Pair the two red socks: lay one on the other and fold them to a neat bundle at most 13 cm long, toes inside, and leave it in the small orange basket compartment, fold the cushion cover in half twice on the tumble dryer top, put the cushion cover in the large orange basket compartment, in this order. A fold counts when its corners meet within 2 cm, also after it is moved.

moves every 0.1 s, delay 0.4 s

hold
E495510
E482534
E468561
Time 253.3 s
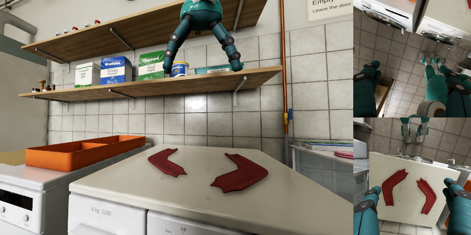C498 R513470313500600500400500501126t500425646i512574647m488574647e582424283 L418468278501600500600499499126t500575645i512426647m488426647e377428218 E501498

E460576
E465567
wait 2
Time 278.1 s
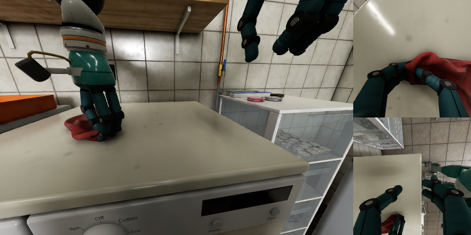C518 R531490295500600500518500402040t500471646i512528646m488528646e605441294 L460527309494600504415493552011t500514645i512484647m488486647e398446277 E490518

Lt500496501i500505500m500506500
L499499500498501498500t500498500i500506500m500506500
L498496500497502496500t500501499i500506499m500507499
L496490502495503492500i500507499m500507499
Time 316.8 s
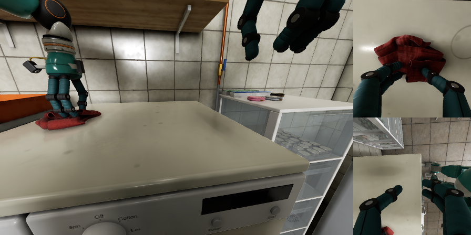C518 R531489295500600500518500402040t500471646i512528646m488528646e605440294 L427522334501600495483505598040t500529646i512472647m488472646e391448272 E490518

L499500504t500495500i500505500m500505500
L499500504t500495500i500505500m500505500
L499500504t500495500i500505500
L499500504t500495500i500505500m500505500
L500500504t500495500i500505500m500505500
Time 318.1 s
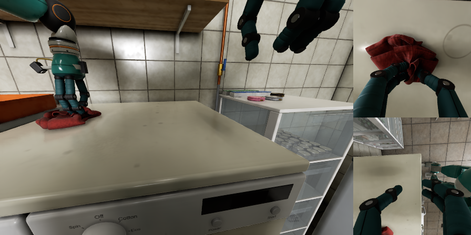C518 R531489295500600500518500402040t500471646i512528646m488528646e605440294 L426522339501600495483505598008t500512646i512487647m488487647e394449275 E490518

L500497501t500497499i500508499m500506500
L500493501i500508499m500507499
L500488503500501500500t500496498i500504498
L500485505500502500500t500484493i500511494m500511495
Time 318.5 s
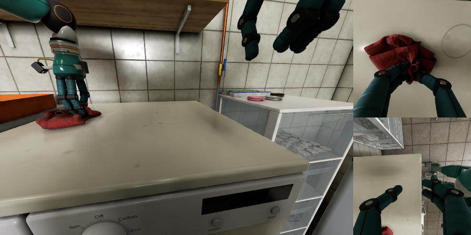C518 R531489295500600500518500402040t500471646i512528646m488528646e605440294 L426522339501600495483505598001t500509647i512491648m488491647e394449275 E490518

L501487507504503501500t500474486i500519489m500518490
L500491507509503502500t500467480i500525486m500524486
L500492506511503502500
L500493507510503502500
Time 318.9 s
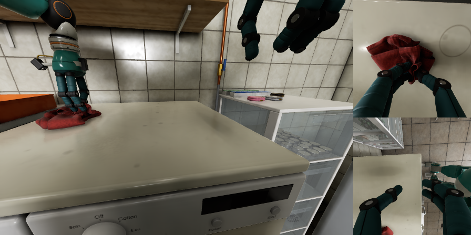C518 R531489295500600500518500402040t500471646i512528646m488528646e605440294 L426519340501600495484505599000t500511647i512493648m488494648e395448275 E490518

L500495508508502501500
L500496507507502501500
L500497504
hold
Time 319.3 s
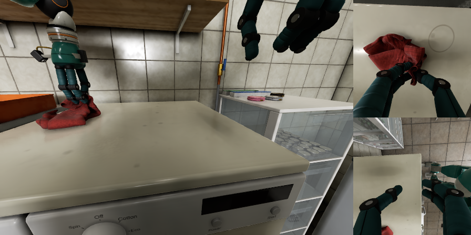C518 R531489295500600500518500402040t500471646i512528646m488528646e605440294 L426514343498600508488492599000t500508647i512494647m488495647e393445272 E490518

hold
hold
hold
hold
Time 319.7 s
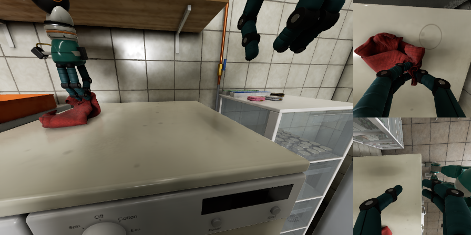C518 R531489295500600500518500402040t500471646i512528646m488528646e605440294 L426513346497599515491484598000t500508647i512494647m488495647e392444271 E490518

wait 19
L500504503499501500500
L500508506498502500500
L501507511500502500500
L501503514502503501500e508500507
L500503514497503500500
L500504512490503499500
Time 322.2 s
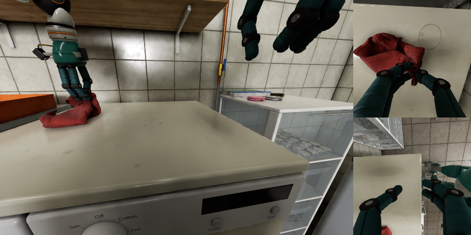C518 R531489295500600500518500402040t500471646i512528646m488528646e605440294 L426515347498599514492486599000t500508647i512494647m488495647e393446273 E490518

L500507511487502498500
L501506512488502498500
L501509512492503498500
L502512513497504499500
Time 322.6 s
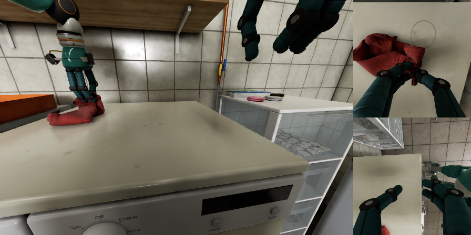C518 R531490295500600500518500402040t500471646i512528646m488528646e605441294 L426517353498600508496492600000t500508646i512494647m488495647e400448279 E490518

L501513513500504500500
L501511511502503501500
L500507507502502501500
L500505504501502500500
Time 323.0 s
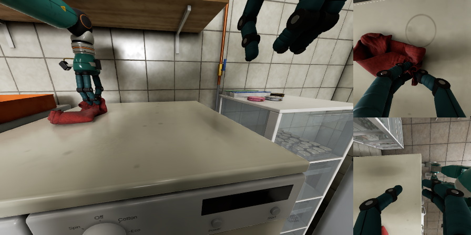C518 R531490295500600500518500402040t500471646i512528646m488528646e605441294 L427520357501600495501505600000t500508646i512494647m488495647e412455287 E490518

hold
hold
hold
hold
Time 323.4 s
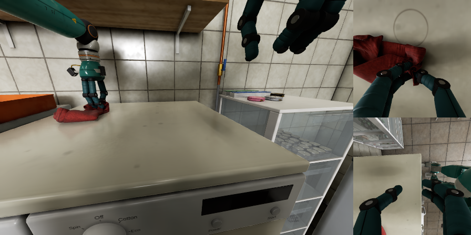C518 R531490295500600500518500402040t500471646i512528646m488528646e605441294 L428524361501600496505504600000t500508646i512494647m488495647e416459289 E490518

hold
Lt500472483i500522488m500520489
Lt500489492i500506495m500505495
Lt500511498i500487499m500485499
Lt500521499i500480499m500480499
Lt500523500i500477500m500476500
Lt500515501i500485501m500485501
Lt500505500i500494500m500493500
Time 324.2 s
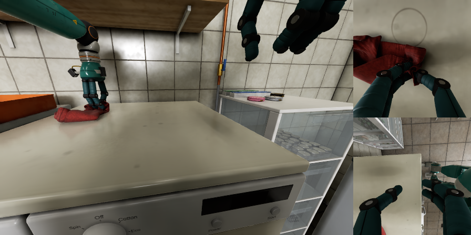C518 R531490295500600500518500402040t500471646i512528646m488528646e605441294 L428524361501600496505503600000t500508646i512493647m488494646e416459289 E490518

Lm500499500
L500499501t500499500
L500499502501500501500
L500498505503500501500
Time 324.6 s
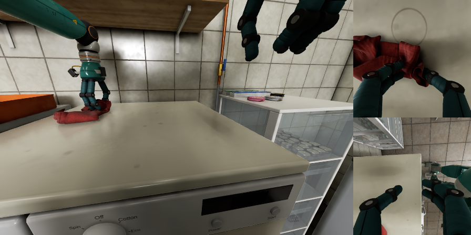C518 R531490295500600500518500402040t500471646i512528646m488528646e605441294 L428524361501600497505503600041t500530645i512472647m488472646e416459289 E490518

L500496508505500501500
L501494509507500501500
L501493509508499501500
L500490507508498501500
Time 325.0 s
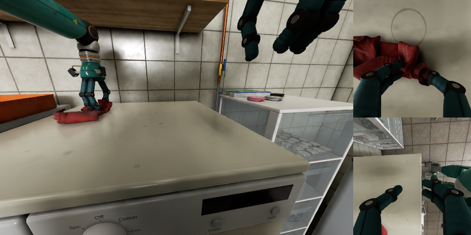C518 R531490295500600500518500402040t500471646i512528646m488528646e605441294 L428524362500600498505502600041t500529645i512472646m488472646e416458289 E490518

L499485502509497501500
L499484497510497501500
L499487491511497501500
L499490488511497501500
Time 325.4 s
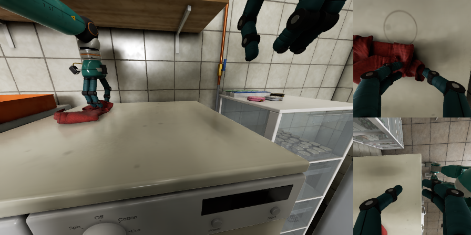C518 R531490295500600500518500402040t500471646i512528646m488528646e605441294 L428521366498600508504492600040t500529645i512472646m488472646e413455287 E490518

L498491486512497501500
L498490482509496501500
L497489473501495499500
L496488467496495497500e484486481
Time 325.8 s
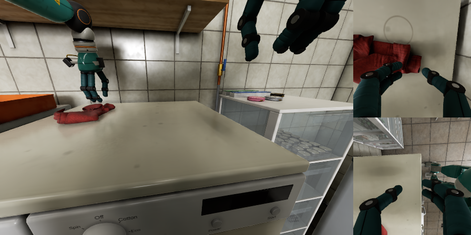C518 R531490295500600500518500402040t500471646i512528646m488528646e605441294 L427515364496597524500476597040t500529645i512472646m488472646e401448279 E490518

L495489467495495497500
L496491472497495498500
L497494480499497499500
L499497488500498499500
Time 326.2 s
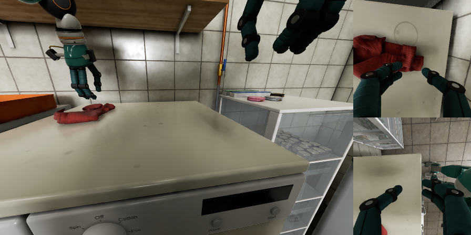C518 R531490295500600500518500402040t500471646i512528646m488528646e605441294 L426510355494595532494468595040t500529645i512472646m488472646e392441270 E490518

hold
L500499500
hold
hold
